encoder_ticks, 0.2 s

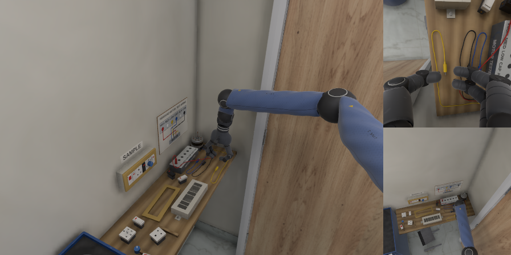R joints 102 29 -112 68 -72 16 95, 980 -263 934, 7 8 -99, 82 57 10, 23, tips 0 -23 158, 15 22 160, -15 21 160. Torso joints 669. Base. Camera 83 264 1663, 82 -34 -47, -38 -92 1
3207,2383,772,2827,1227,2230,3132,23,0,-23,158,15,22,160,-15,21,160,669,0,0,2048

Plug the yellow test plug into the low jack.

3220,2325,699,2772,1211,2285,3060,23,0,-23,158,15,22,160,-15,22,160,672,0,0,2048
